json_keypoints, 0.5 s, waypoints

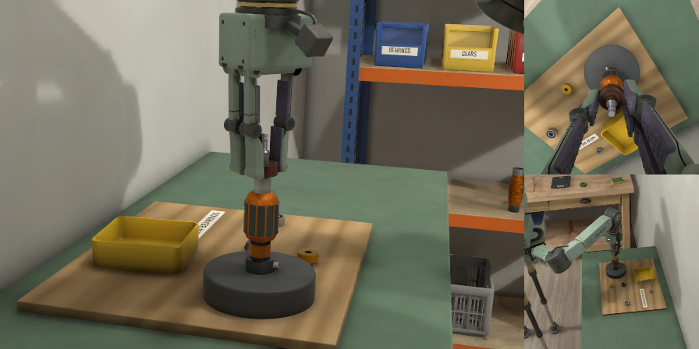R 668 -48 989, -1 0 -100, 61 79 0, 30. Camera 502 691 1160, 21 -95 -24, -97 -23 3
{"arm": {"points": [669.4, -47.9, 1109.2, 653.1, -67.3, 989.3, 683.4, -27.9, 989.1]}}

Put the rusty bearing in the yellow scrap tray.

{"arm": {"points": [668.5, -47.5, 1119.9, 648.3, -43.4, 1000.0, 687.6, -51.3, 999.8]}}
